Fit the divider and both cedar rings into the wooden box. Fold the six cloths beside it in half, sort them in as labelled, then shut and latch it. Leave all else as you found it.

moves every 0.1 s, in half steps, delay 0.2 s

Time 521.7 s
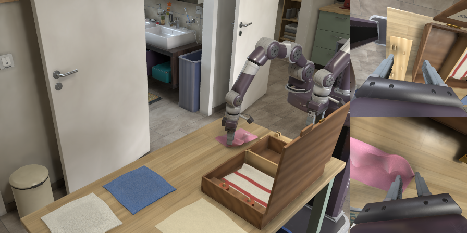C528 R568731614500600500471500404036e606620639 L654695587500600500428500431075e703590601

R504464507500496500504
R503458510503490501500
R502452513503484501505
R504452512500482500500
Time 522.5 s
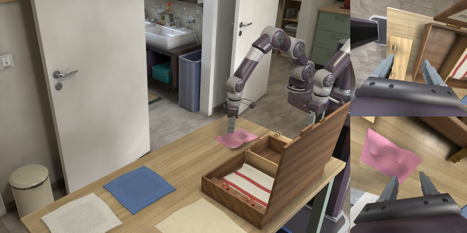C528 R569713618499600500487499401057e613607645 L654695587500600500428500431075e703590601

R501494502502498499500
hold
hold
R505502506500486500503
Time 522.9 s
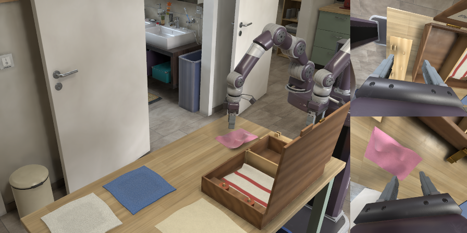C528 R568711618500600500489500401057e613606645 L654695587500600500428500431075e703590601

R509506513500472500505
R508506516500466500500
R506506517500468500500
R505506515500468500500
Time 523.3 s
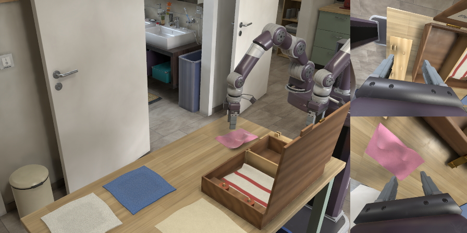C528 R569712620500600500506500400062e613606646 L654695587500600500428500431075e703590601

R507506514500468500504
R507506514501466502500
R508506516501466502500
R508506516500468500500
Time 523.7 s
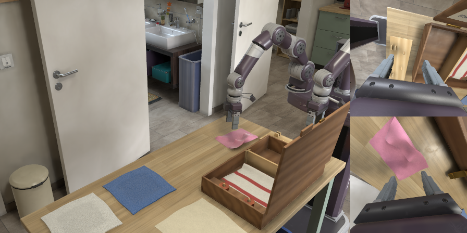C528 R570714623500600500529500404066e613606647 L654695587500600500428500431075e703590601

R508506516500468500505
R508506516500468500500
R507506514501466502500
R507506514501466502500
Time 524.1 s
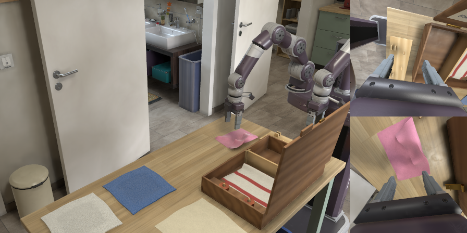C528 R572716627500600500551500414071e613606649 L654695587500600500428500431075e703590601

R508506516502468499505
R508506516500468500500
R507508514500468500500
R507506514500468500500
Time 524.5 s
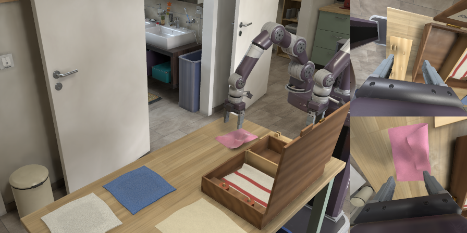C528 R573717630500600500571500429076e613606650 L654695587500600500428500431075e703590601

R508506516500468500504
R507506514501466502500
R507508514501466502500
R506510512501466502500
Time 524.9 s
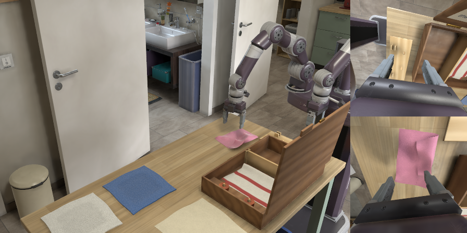C528 R574719633500600499586500449080e612606651 L654695587500600500428500431075e703590601

R505510511500466500504
R505512509502466499500
R505512509502466499500
R504512507501464502500
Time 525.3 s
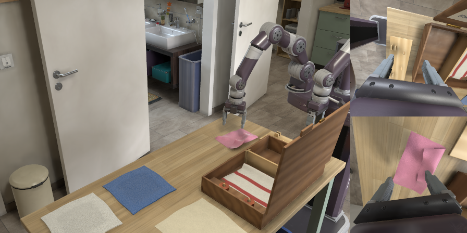C528 R575722635500600500596500472084e611607652 L654695587500600500428500431075e703590601

R505512506501464502503
R506512508500466500500
R505514509500466500500
R504514507500466500500
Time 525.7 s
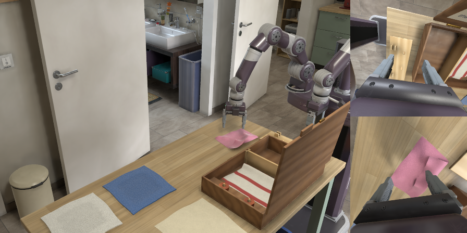C528 R575725637500600500600500498087e610608652 L654695587500600500428500431075e703590601

R504512507500464500504
R505512509501464502500
R506512508501466502500
R505512506500466500500
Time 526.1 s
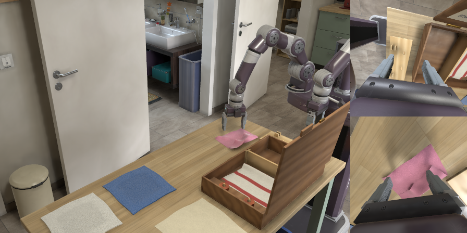C528 R576728638500600500597500524091e609610652 L654695587500600500428500431075e703590601

R504512507500464500503
R504514507500464500500
R504512504501468502500
R505508502501480502500
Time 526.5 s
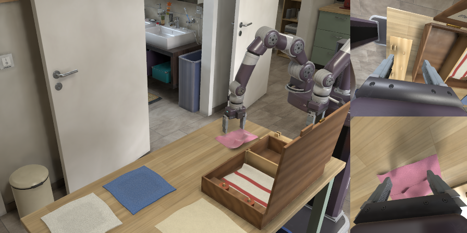C528 R576731640500600500587500548094e607612653 L654695587500600500428500431075e703590601

hold
hold
hold
R504502498
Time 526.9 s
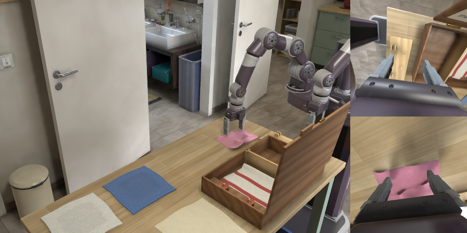C528 R577733640500600500583500556094e607613652 L654695587500600500428500431075e703590601

R505506497499500498500
R507512496
R508516494
R512512485
R517502480
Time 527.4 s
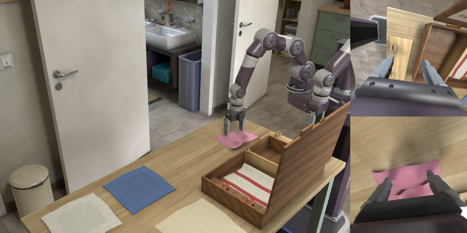C528 R577735639501600500583500556094e606615651 L654695587500600500428500431075e703590601

R518498478
R518498478
R518498478
R518498478
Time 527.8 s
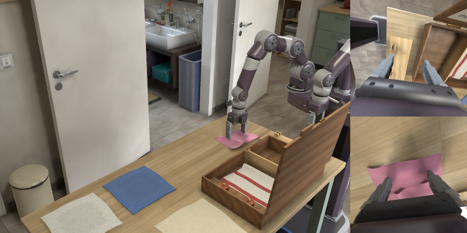C528 R580736635500600500583500556094e607615648 L654695587500600500428500431075e703590601

R517498476
R517498476
R518498478
R518498478
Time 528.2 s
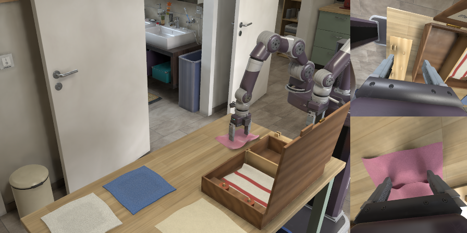C528 R583736630500600500583500556094e609615644 L654695587500600500428500431075e703590601

R518498478
R518498478
R518498478
R518498478
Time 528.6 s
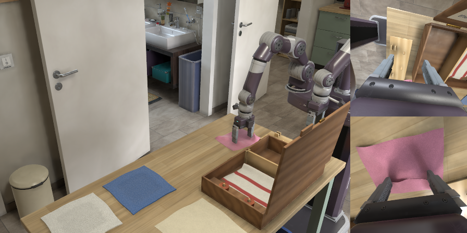C528 R587736625500600500583500556094e612615641 L654695587500600500428500431075e703590601

R517498476
R517498476
R518498478
R517496480
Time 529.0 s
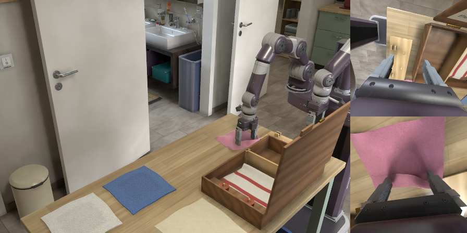C528 R590736620500600500583500556094e614615638 L654695587500600500428500431075e703590601

R513488482
R511480486
R511476490
R511476490
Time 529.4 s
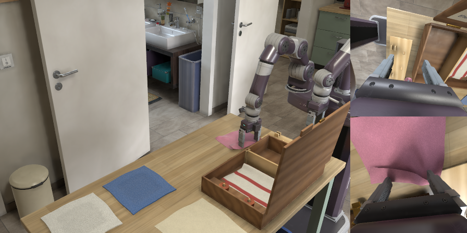C528 R592735616500600500583500556094e616614636 L654695587500600500428500431075e703590601

R504474496
R498474505
R494472510
R494472510
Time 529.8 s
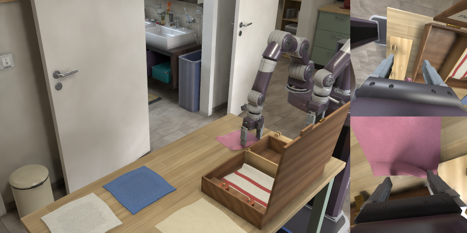C528 R594730615500600500583500556094e619610637 L655695587500600500428500431075e703590601

R496472509
R496472509500502500497
R496474509
R496474509500500500497
